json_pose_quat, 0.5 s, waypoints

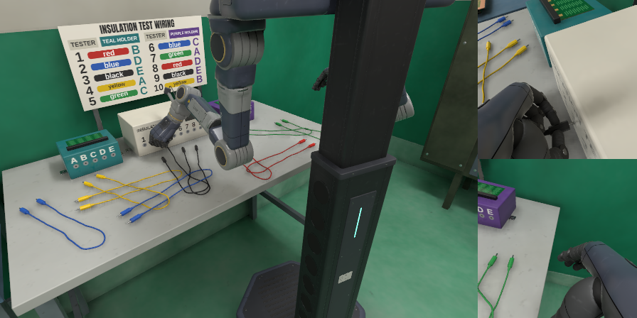R 444 -337 154, -4 40 -91, 100 9 0, 96, tips 15 -12 123, 21 106 124, 4 106 125, -13 107 122, -28 104 102. L 466 384 36, 42 -1 -91, 27 -95 14, 1, tips 17 -35 106, 19 -56 108, 6 -45 62, -10 -43 56, -22 -41 50. Base. Camera -575 468 532, 81 -31 -50, -38 -93 -3
{"right": {"position": [0.444, -0.337, 0.154], "rotation": [0.152, -0.661, -0.722, -0.140], "gripper": 0.096, "thumb": [0.015, -0.012, 0.123], "index": [0.021, 0.106, 0.124], "middle": [0.004, 0.106, 0.125], "ring": [-0.013, 0.107, 0.122], "little": [-0.028, 0.104, 0.102]}, "left": {"position": [0.466, 0.384, 0.036], "rotation": [0.040, 0.965, 0.148, 0.213], "gripper": 0.001, "thumb": [0.017, -0.035, 0.106], "index": [0.019, -0.056, 0.108], "middle": [0.006, -0.045, 0.062], "ring": [-0.010, -0.043, 0.056], "little": [-0.022, -0.041, 0.050]}, "base": [0.000, 0.000, 0.000]}

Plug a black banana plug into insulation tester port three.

{"right": {"position": [0.444, -0.338, 0.154]}, "left": {"position": [0.480, 0.385, 0.038], "rotation": [0.032, 0.959, 0.181, 0.217], "thumb": [0.021, -0.056, 0.092], "index": [0.024, -0.036, 0.093], "middle": [0.006, -0.044, 0.063], "ring": [-0.010, -0.042, 0.056], "little": [-0.021, -0.041, 0.051]}}
